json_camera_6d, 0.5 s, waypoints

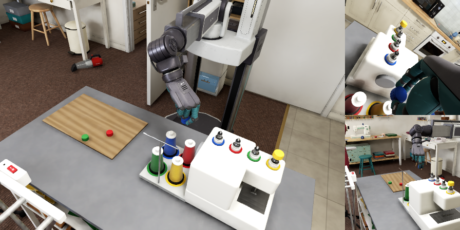R 44 9 792, -7 76 64, 70 50 -51, 22, tips 15 28 122, 23 65 123, 6 65 123, -8 29 65, -17 31 56. Base. Camera 798, 6 -76 -65
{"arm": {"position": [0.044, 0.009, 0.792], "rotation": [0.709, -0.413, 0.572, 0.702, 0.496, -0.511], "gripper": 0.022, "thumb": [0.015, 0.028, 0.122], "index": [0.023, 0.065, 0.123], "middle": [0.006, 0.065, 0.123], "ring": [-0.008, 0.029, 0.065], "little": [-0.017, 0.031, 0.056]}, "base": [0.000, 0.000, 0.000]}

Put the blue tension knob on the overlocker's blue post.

{"arm": {"position": [0.136, 0.022, 0.760], "rotation": [0.500, -0.536, 0.681, 0.864, 0.363, -0.348], "gripper": 0.008, "thumb": [0.016, 0.040, 0.118], "index": [0.022, 0.058, 0.121], "middle": [0.006, 0.058, 0.120], "ring": [-0.008, 0.029, 0.063], "little": [-0.017, 0.031, 0.058]}, "base": [0.000, 0.000, 0.000]}
